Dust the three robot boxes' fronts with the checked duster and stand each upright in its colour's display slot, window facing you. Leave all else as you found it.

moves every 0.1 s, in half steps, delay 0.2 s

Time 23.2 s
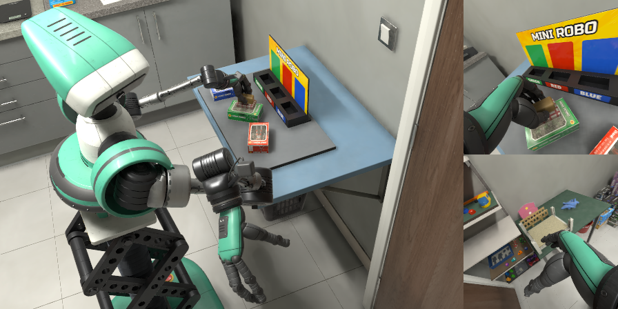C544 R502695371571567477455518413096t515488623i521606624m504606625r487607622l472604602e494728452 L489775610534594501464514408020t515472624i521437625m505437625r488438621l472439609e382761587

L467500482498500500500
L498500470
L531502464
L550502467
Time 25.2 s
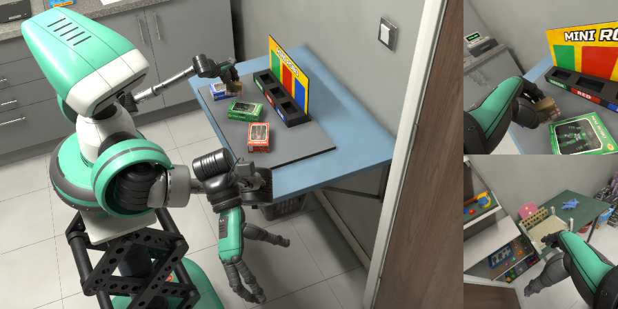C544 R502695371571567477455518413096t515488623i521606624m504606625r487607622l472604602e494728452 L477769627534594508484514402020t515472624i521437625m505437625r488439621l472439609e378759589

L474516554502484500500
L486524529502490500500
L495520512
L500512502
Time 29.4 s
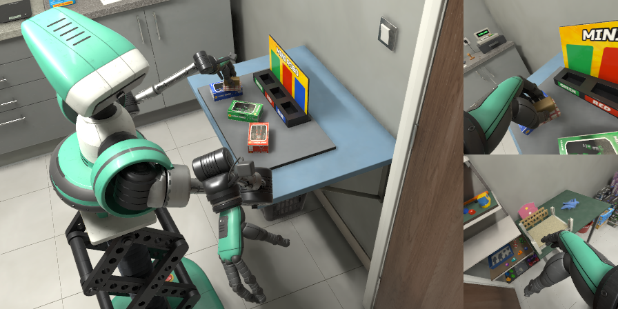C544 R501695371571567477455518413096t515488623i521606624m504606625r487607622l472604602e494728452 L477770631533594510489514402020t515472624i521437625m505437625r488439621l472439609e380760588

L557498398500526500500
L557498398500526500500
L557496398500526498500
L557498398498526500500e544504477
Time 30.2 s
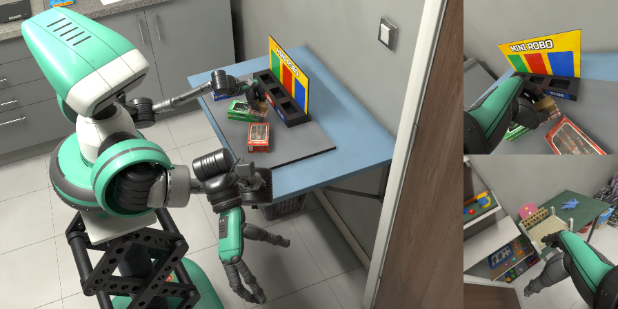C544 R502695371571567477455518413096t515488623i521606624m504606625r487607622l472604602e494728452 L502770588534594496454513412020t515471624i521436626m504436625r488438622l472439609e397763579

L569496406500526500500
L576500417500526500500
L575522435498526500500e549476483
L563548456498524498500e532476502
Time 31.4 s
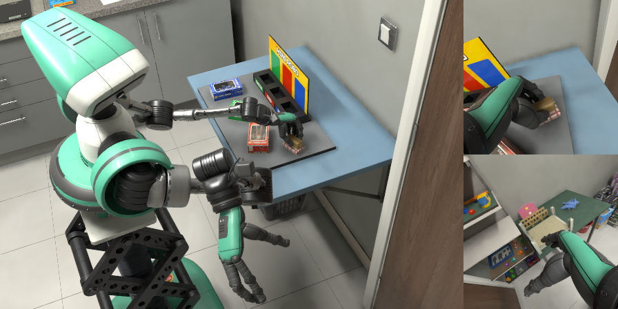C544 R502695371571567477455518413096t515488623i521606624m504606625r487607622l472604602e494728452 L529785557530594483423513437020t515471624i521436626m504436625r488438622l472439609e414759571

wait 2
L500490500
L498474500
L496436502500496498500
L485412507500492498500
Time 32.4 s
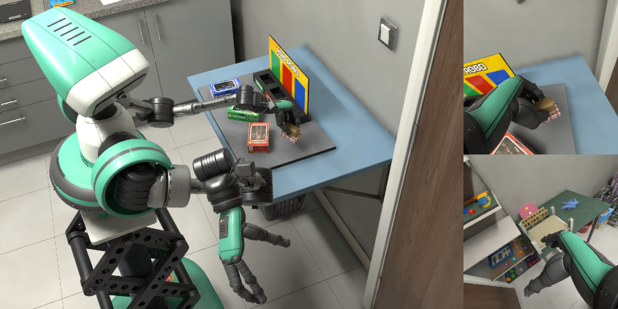C544 R502696371571567477455518413096t515488623i521606624m504606625r487607622l472604602e494728452 L525771558532594485427514433020t515471624i521436626m504436625r488438622l472439609e414758573

L424520533500492502500
L457528517500494502500
L481526507
L494516504
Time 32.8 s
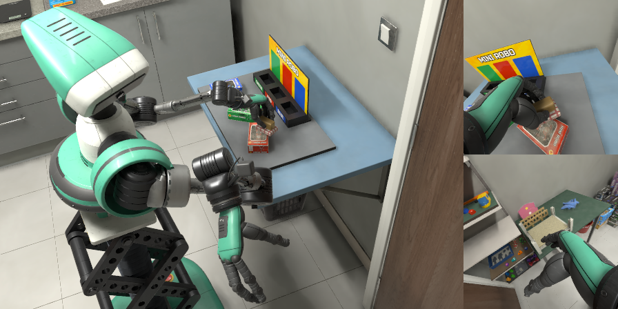C544 R501695372571567477455518413096t515488623i521606624m504606625r487607622l472604602e494728452 L505771567533594487432514428020t515471624i521436626m504436625r488438622l472439609e397762581

L500506500
hold
hold
L498500500
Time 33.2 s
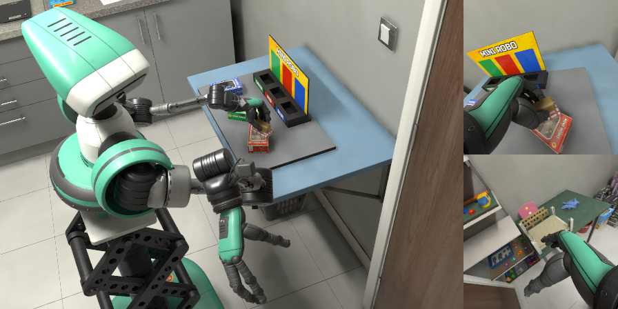C544 R502696371571567477455518413096t515488623i521606624m504606625r487607622l472604602e494728452 L503774568533594488433514427020t515471624i521436626m504436625r488438622l472439609e394763581

hold
L500502500t502474490r500506498
L500504500
L500504500
L500502498
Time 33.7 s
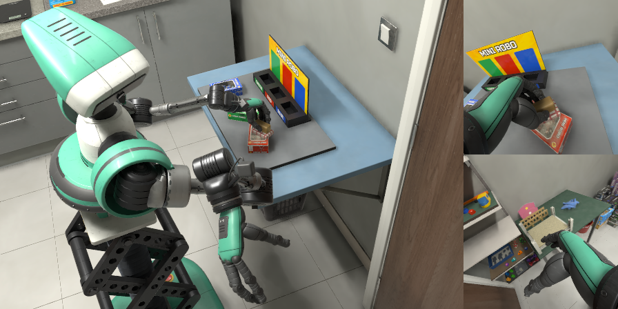C544 R502695371571567477455518413096t515488623i521606624m504606625r487607622l472604602e494728452 L503775568533594488433514427020t515471624i521436626m504437625r488438622l472439609e394763581

L499502486
L496502470
L491502451
L486502443
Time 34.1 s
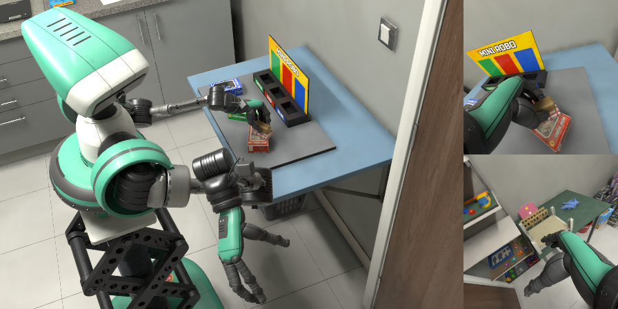C544 R501695371571567477455518413096t515488623i521606624m504606625r487607622l472604602e494728452 L503775567533594488433514427020t516471624i521436626m504437625r488438622l472439609e394763581

L477502454
L473502478
L477502516
L485502547
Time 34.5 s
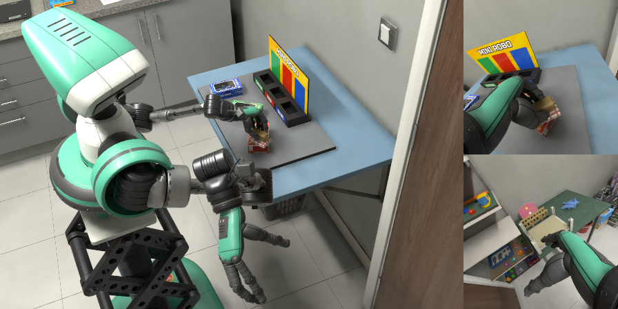C544 R502696371571567477455518413096t515488623i521606624m504606625r487607622l472604602e494728452 L499775557533594488433514427020t516471624i521436626m504437625r488438622l472439609e394765577

L494502566
L499502574
L507502577
L513502573
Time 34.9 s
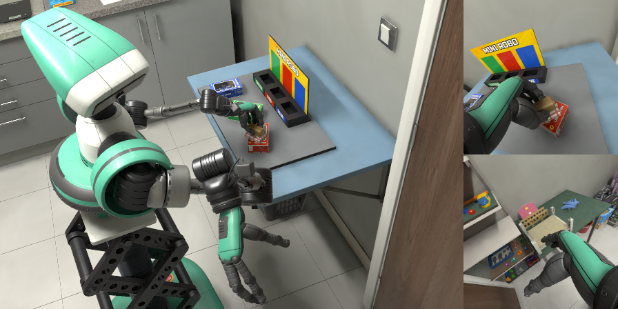C544 R501695371571567477455518413096t515488623i521606624m504606625r487607622l472604602e494728452 L496775566533594488433514427020t516471624i521436626m504437625r488439622l472439609e389765580

L520502563
L523502546
L524502508
L522502471
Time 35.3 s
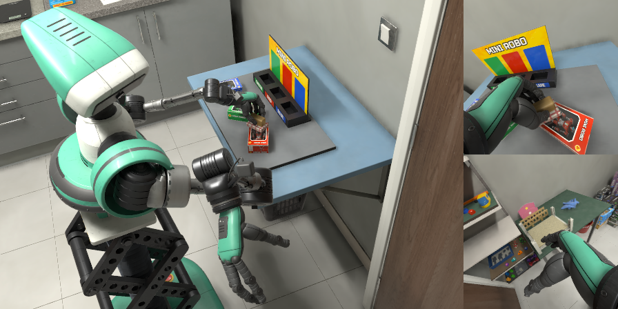C544 R501695371571567477455518413096t515488623i521606624m504606625r487607622l472604602e494728452 L499775579532594488433514427020t516471624i521436626m504437625r488439621l472439609e387762585

L514502443
L505502432
L498502436
L497502450
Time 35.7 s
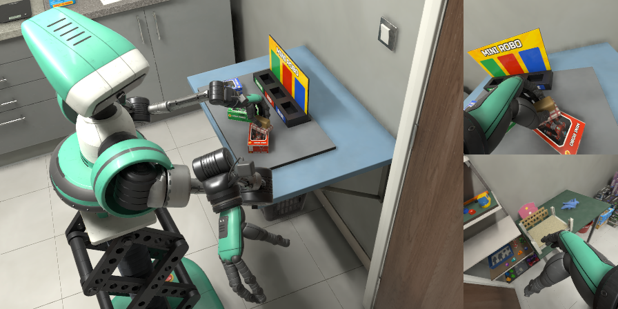C544 R502695371571567477455518413096t515488623i521606624m504606625r487607622l472604602e494728452 L502775573533594488433514427020t516471624i521436626m504437625r488439621l472439609e392762582

L498502470
Lt500474490m500503500
hold
hold
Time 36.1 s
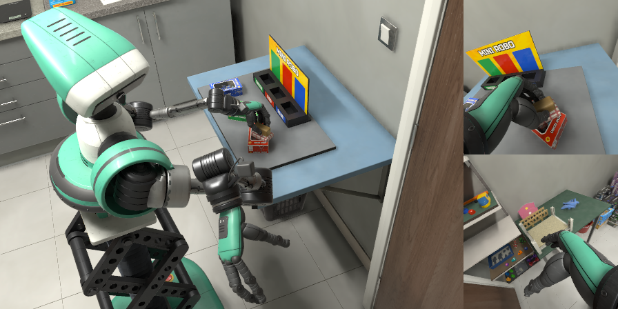C544 R502695371571567477455518413096t515488623i521606624m504606625r487607622l472604602e494728452 L502775564533594488433514427020t516471624i521436626m504437625r488439621l472439609e394765578

L500492500
L498482506
L490472529498492500500
L478468559500482500500
L468478584500476500500
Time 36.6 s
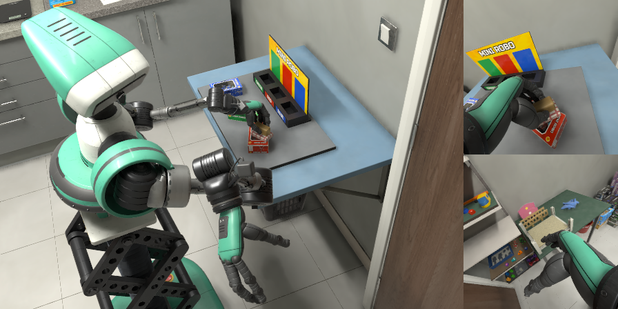C544 R502696371571567477455518413096t515488623i521606624m504606625r487607622l472604602e494728452 L502774564533594488433514427020t515471624i521436626m504437626r488438622l472439609e395764578

L463490598500474500500
L461500602500474500500e460488527
L461500600500474500500e462486527
L466504592500476500500
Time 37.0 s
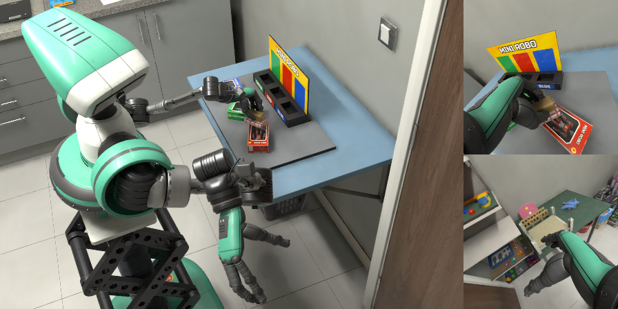C544 R502695371571567477455518413096t515488623i521606624m504606625r487607622l472604602e494728452 L496770580534594492445513418020t515471624i521436626m504437626r488438622l472439609e390763582

L470508580502478500500m500504498
L480516555502484502500
L488522529500490502500
L495520512500496500500
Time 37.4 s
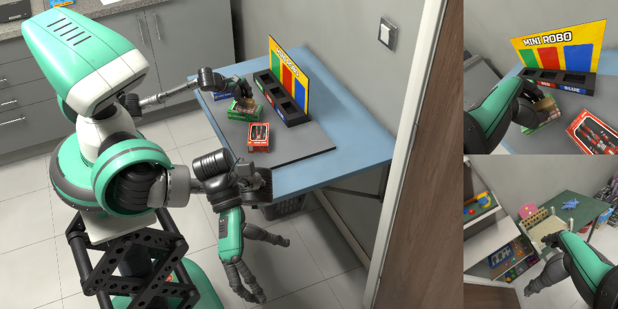C544 R502695371571567477455518413096t515488623i521606624m504606625r487607622l472604602e494728452 L489770597535594498458513410020t515471624i521436626m504437626r488438622l472439609e383761586

L498512504
L500504500
hold
hold
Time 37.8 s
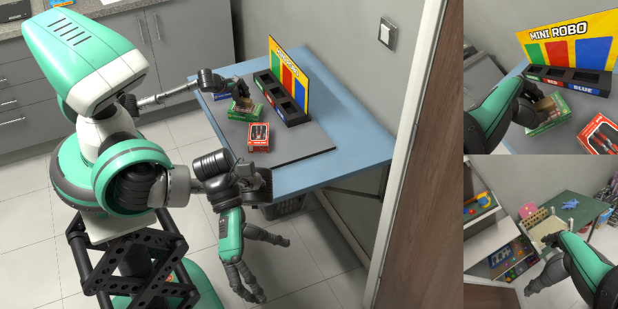C544 R502695371571567477455518413096t515488623i521606624m504606625r487607622l472604602e494728452 L487774603535594500463514408020t515471624i521436626m504437625r488438622l472439609e380761586

hold
L500502500
L500504500
L500504500
hold
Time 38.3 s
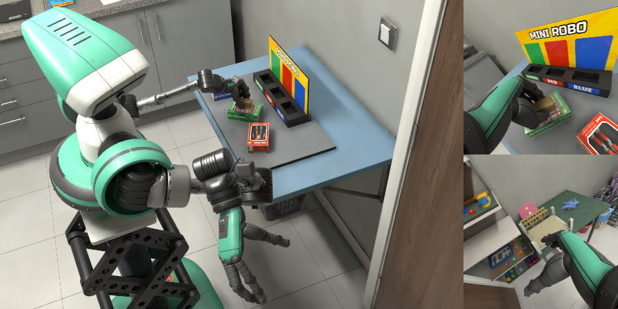C544 R502695371571567477455518413096t515488623i521606624m504606625r487607622l472604602e494728452 L487775603535594500463514408020t515471624i521436626m504437625r488438622l472439609e380762586

L506502496
L520504493
L539504491
L553504492
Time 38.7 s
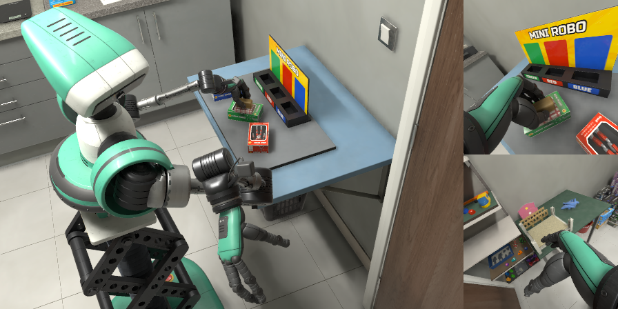C544 R501695371571567477455518413096t515488623i521606624m504606625r487607622l472604602e494728452 L488775603535594500463514408020t515471624i521436626m504437625r488439622l472439609e381762586

L554502498
L546502507
L519502521
L486502531
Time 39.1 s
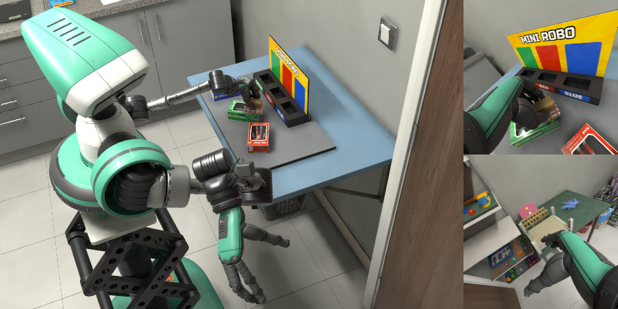C544 R502696371571567477455518413096t515488623i521606624m504606625r487607622l472604602e494728452 L498775602535594500463514408020t515471624i521436626m504437625r488439621l472439609e390762584

L460504535
L442502534
L434502530
L432502523
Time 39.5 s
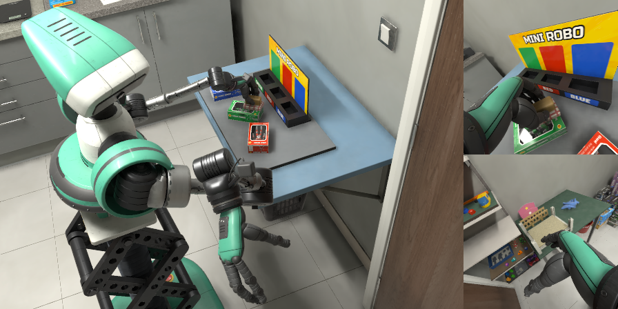C544 R502696371571567477455518413096t515488623i521606624m504606625r487607622l472604602e494728452 L494775608535594500463514408020t515471624i521436626m504437625r488439621l472439609e388761585

L435502514
L440502504
L459502491
L486502477
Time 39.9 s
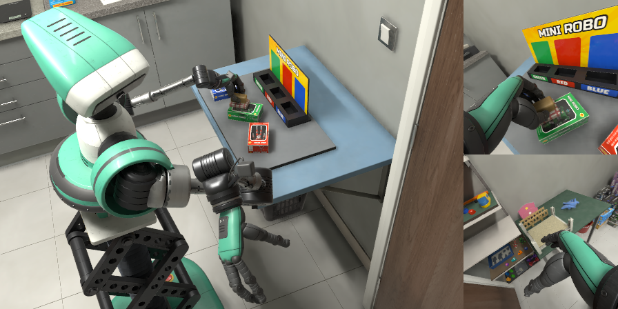C544 R502695371571567477455518413096t515488623i521606624m504606625r487607622l472604602e494728452 L481775612535594500463514408020t515471624i521436626m504437625r488439621l472439609e375760588

L516504467
L540504465
L550504469
L550504477
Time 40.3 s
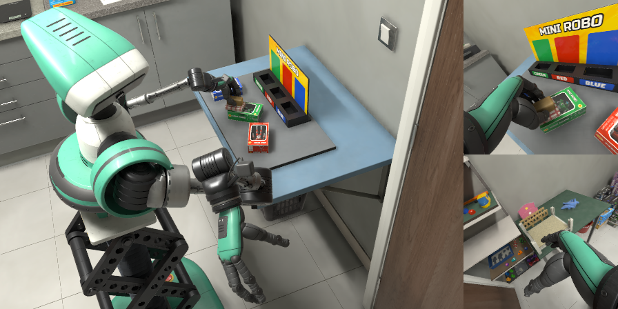C544 R501695371571567477455518413096t515488623i521606624m504606625r487607622l472604602e494728452 L480775607535594501464514408020t515471624i521436626m504437625r488439621l472439609e371761587

L537504484
L519504493
hold
hold
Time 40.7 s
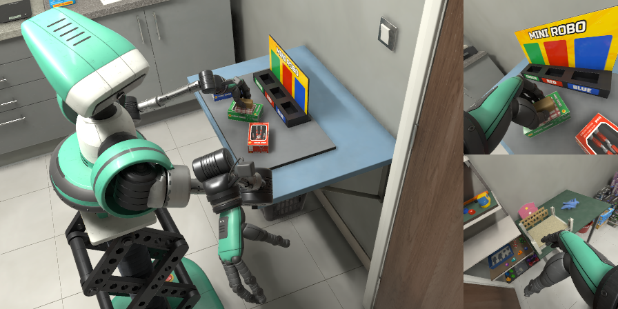C544 R502696371571567477455518413096t515488623i521606624m504606625r487607622l472604602e494728452 L488775603535594500464514408020t515471624i521436626m504437625r488439621l472439609e381763585

L500492502
L498482506500498500500
L488472529500492500500
L474468556500484500500
L460476581500478500500
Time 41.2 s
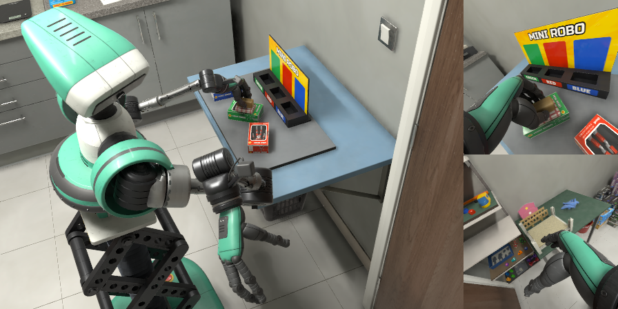C544 R502696371571567477455518413096t515488623i521606624m504606625r487607622l472604602e494728452 L488774603535594500464514408020t515471624i521436626m504437625r488439621l472439609e382763585

L453490595500474500500
L453500601500474500500e475484518
L455500599500474500500e479484519
L458502593502476500500e483486515
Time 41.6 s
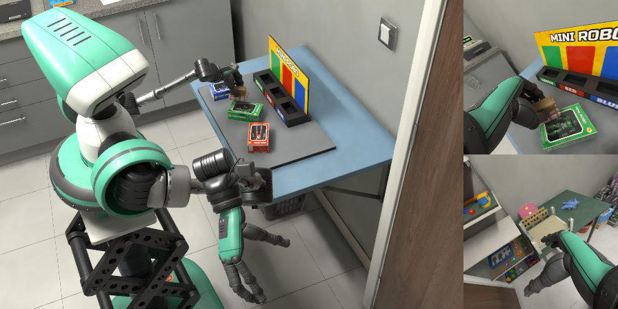C544 R502695371571567477455518413096t515488623i521606624m504606625r487607622l472604602e494728452 L481769618534594505477514404020t515471624i521436626m504437625r488439621l472439609e380760588

L463508580502478500500e487492509
L474516554500484500500
L486524529500490500500
L493520512
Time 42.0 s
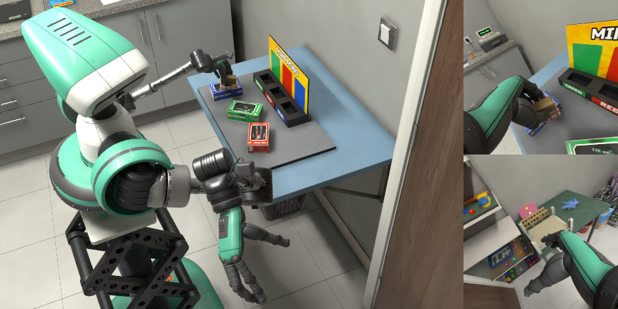C544 R502695371571567477455518413096t515488623i521606624m504606625r487607622l472604602e494728452 L472770638533594511494514401020t515471624i521436626m504437625r488439621l472439609e376758591

L498512502
hold
hold
hold
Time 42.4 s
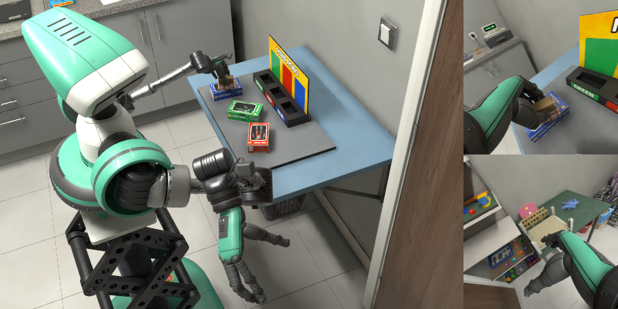C544 R502695371571567477455518413096t515488623i521606624m504606625r487607622l472604602e494728452 L470774642532594513499514401020t515471624i521436626m504437625r488439621l472439609e374758590

L500502500t499474490
L500506500
L500508500
hold
L506504502
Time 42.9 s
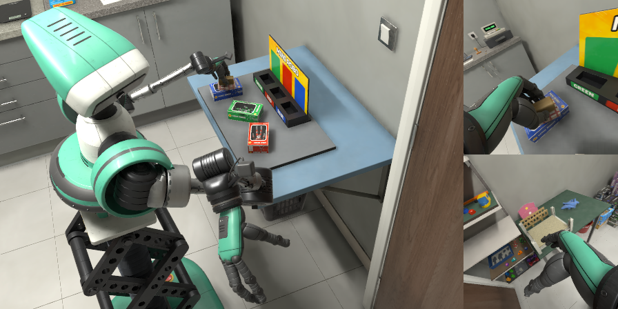C544 R502695371571567477455518413096t515488623i521606624m504606625r487607622l472604602e494728452 L470775642532594513498514401020t515471624i521436626m504437625r488438622l472439609e374758590

L520504507
L537504513
L551504521
L546504527
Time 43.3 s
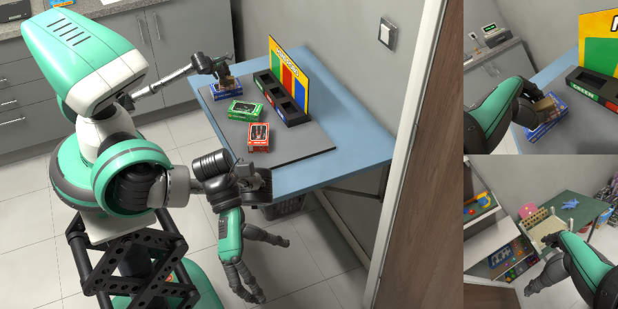C544 R501695371571567477455518413096t515488623i521606624m504606625r487607622l472604602e494728452 L471775642533594513499514401020t515471624i521436626m504437625r488438622l472439609e376758590

L532504532
L502504528
L471504518
L445504506
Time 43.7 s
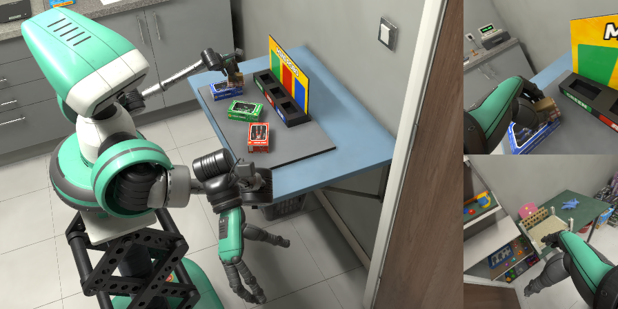C544 R502696371571567477455518413096t515488623i521606624m504606625r487607622l472604602e494728452 L480775648532594513499514401020t515471624i521436625m504437625r488438622l472439609e385757590

L434504496
L431504485
L431504479
L438502474
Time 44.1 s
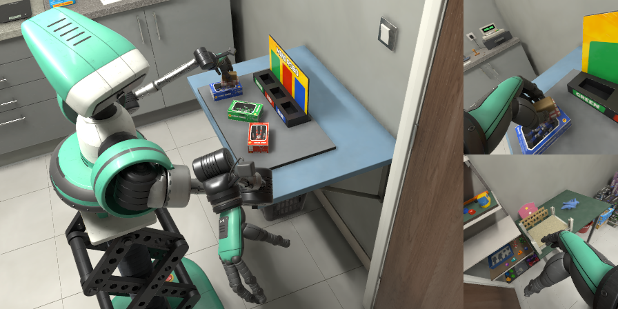C544 R502696371571567477455518413096t515488623i521606624m504606625r487607622l472604602e494728452 L471775649533594513498514401020t515471624i521436625m504437625r488438622l472439609e377757591

L448504468
L472504468
L502504472
L531504482t501474491
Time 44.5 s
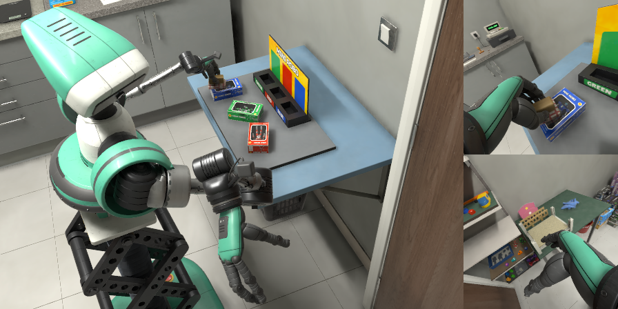C544 R502695371571567477455518413096t515488623i521606624m504606625r487607622l472604602e494728452 L459775644533593513499515401020t515471624i521436626m504437625r488438622l472439609e364758589

L553504494
L560504504
L556504508
L540504509
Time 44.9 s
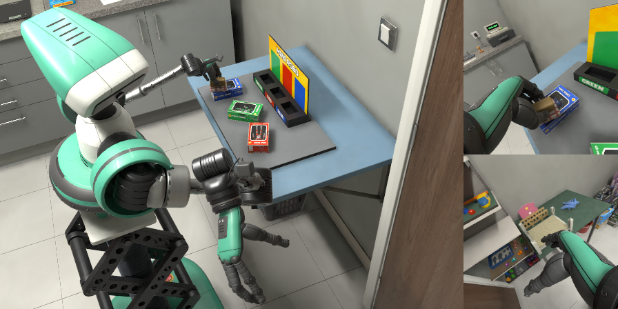C544 R501695371571567477455518413096t515488623i521606624m504606625r487607622l472604602e494728452 L462775641533594513499514401020t515471624i521436625m504437625r488438622l472439609e368759588

hold
hold
hold
L500492498
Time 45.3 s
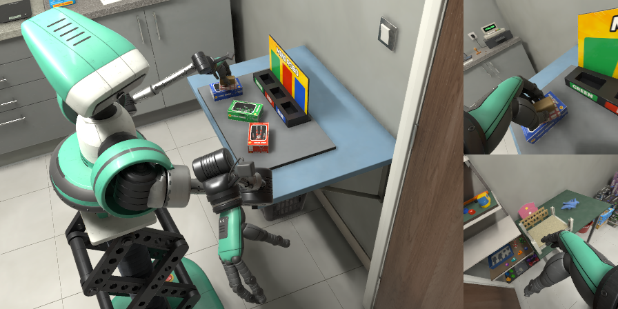C544 R502696371571567477455518413096t515488623i521606624m504606625r487607622l472604602e494728452 L471775642532594513499514401020t515471624i521436625m504437625r488438622l472439609e376759589

L505484492
L520474467500508500500
L536470436500518500500
L548478413500524500500
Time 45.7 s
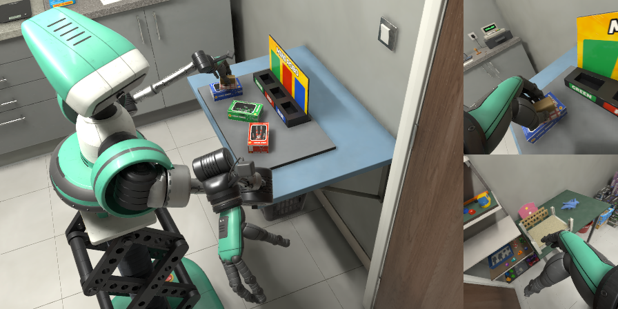C544 R502695371571567477455518413096t515488623i521606624m504606625r487607622l472604602e494728452 L472774642532594513499514401020t515471624i521436626m504437625r488438622l472439609e377759589

L555490401500526500500
L557498398500526500500e529508486
L557500398500526500500
L557498398500526500500
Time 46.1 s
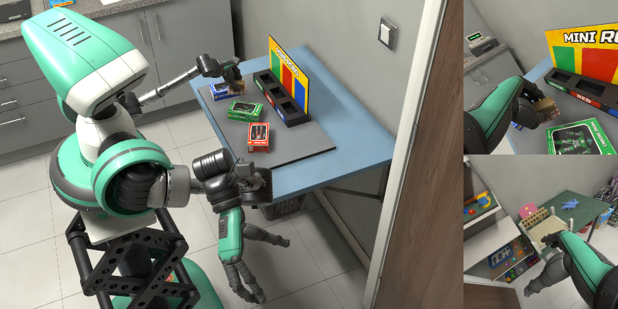C544 R501695371571567477455518413096t515488623i521606624m504606625r487607622l472604602e494728452 L483770623534594507481514403020t515471624i521436626m504437625r488438622l472439609e382761587

L557498398498526500500
L557498398498526500500
L557500398500526500500e544504477
L557498398500526500500e544500477
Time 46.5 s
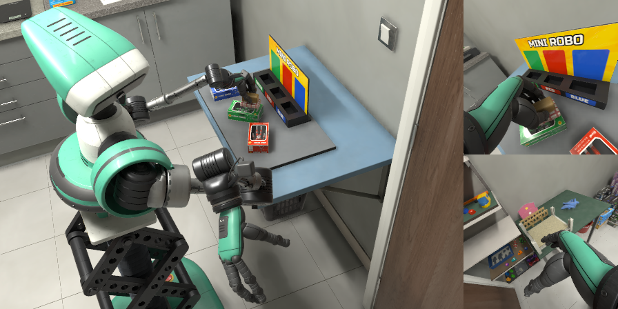C544 R502695371571567477455518413096t515488623i521606624m504606625r487607622l472604602e494728452 L495770601534594500464514408020t515471624i521436626m504437625r488438622l472439609e390762583

L557498398500526498500e548500473
L559498398498526498500e550498469
L561500400498524500500e552496467
L569496406500526500500
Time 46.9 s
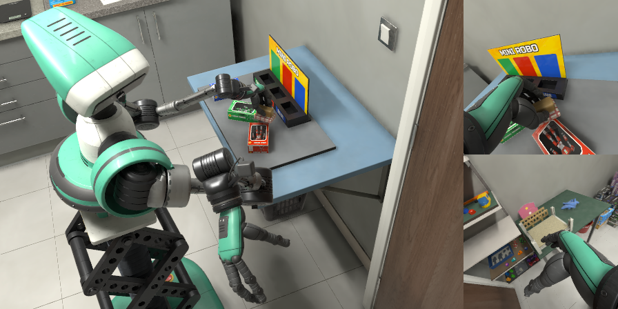C544 R502696371571567477455518413096t515488623i521606624m504606625r487607622l472604602e494728452 L507770580534594494447514416020t515471624i521436626m504437625r488438622l472439609e400763578

L574502415500526500500t502474490
L575522435500526498500e549472489
L565546454500524498500e532476500
L539560483498520500500e508492503
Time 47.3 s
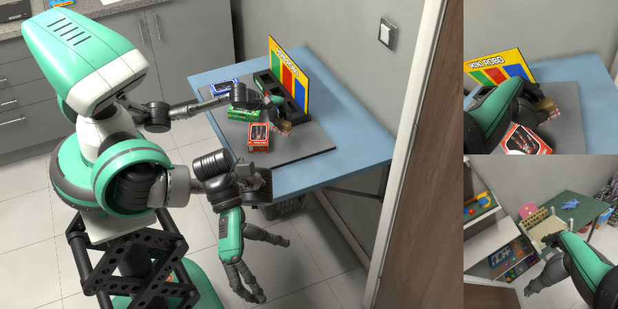C544 R502695371571567477455518413096t515488623i521606624m504606625r487607622l472604602e494728452 L522770561532594488433513427020t515471624i521436626m504437625r488438622l472439609e412761571

L512560495498514500500e490508501
L500548504500508498500
L498532502500504498500
L498516502
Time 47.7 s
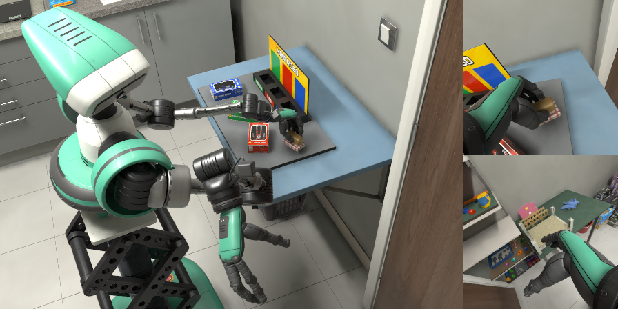C544 R502696371571567477455518413096t515488623i521606624m504606625r487607622l472604602e494728452 L529782556530594484424513436020t515471624i521436626m504437625r488438622l472439609e416758570

L498508502
hold
L500502500
hold
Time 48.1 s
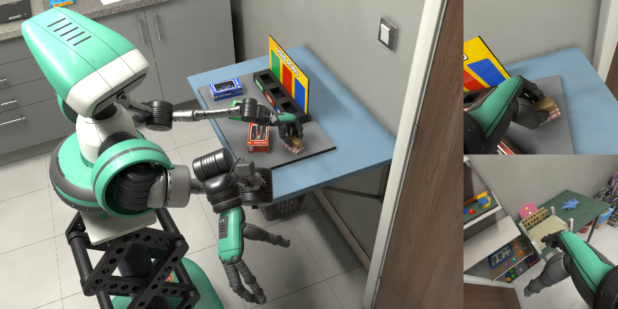C544 R502695371571567477455518413096t515488623i521606624m504606625r487607622l472604602e494728452 L529785557531594483423514437020t515471624i521436626m504437625r488438622l472439609e414759571

hold
Lt501480493i500512496m500503499r500504498
L500502500t500493499i500504499m500501500r500502499
Lt500501500i500499500m500499500r500499500l500499500
Lt500501500i500499500m500498500r500499500l500498500
L498494500t500501500i500498500m500498500r500498500l500497500
L498482502t500501500i500498500m500497500r500497500l500497500
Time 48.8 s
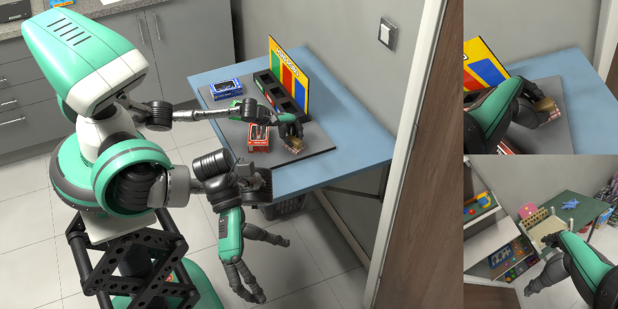C544 R501695371571567477455518413096t515488623i521606624m504606625r487607622l472604602e494728452 L529785557531594483423514437023t515474624i521435626m504436625r487437621l472439609e414760570

L494458504502502502500t500504500i500495500m500495500r500493500l500493500
L486442505506506502500t500510500i500490500m500490500r500488500l500488500
L468446504517516509500t500514500i500486500m500486500r500484500l499483500
L454466505529526516500t500516500i500484500m500483500r500483500l499479499
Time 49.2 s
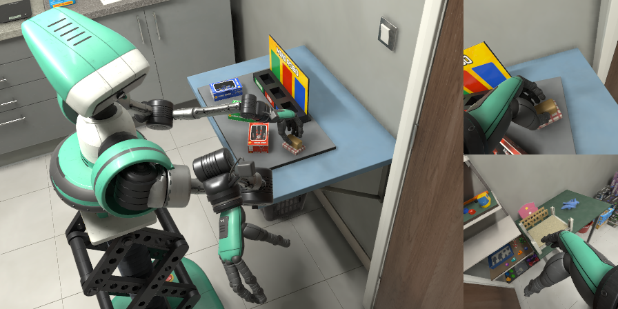C544 R502696371571567477455518413096t515488623i521606624m504606625r487607622l472604602e494728452 L528780557530594484423514438031t515477624i521431626m504431625r487432622l472433610e414759571

L446484504537534519500t500517500i500483500m500482500r500483500l501483498
L443494506537536519500t500517500i500483500m500482500r500482500l501486497
L443498506537536521500t500513500i500487500m500487500l501491497
L446500504537538521500r500492500l500493497
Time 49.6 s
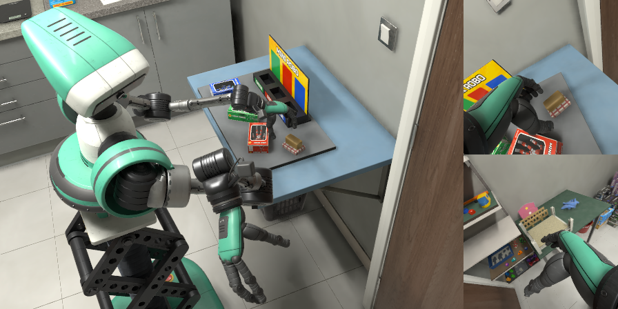C544 R502695371571567477455518413096t515488623i521606624m504606625r487607622l472604602e494728452 L518774559518598500411516458071t515496625i521410626m504410626r487410622l472409608e412756578

L446500504537538521500l500496498e483474539
L446500504535536520500r500499500
L447504506533534520500
L453508507529532518500
